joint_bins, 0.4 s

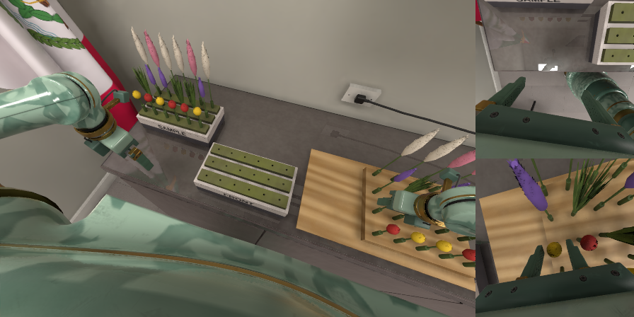R joints 84 72 -118 120 58 -59 87, 397 -345 110, 35 -1 -94, -3 -100 0, 44. L joints -35 76 24 139 100 -101 59, 277 373 203, 6 -1 -100, -24 -97 0, 110. Torso joints 384. Base. Camera 114 21 639, 48 16 -86, 31 -95 0

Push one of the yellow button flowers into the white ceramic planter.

128 127 128 128 128 126 130 51 128 128 128 128 128 128 128 255 128 128 128 128
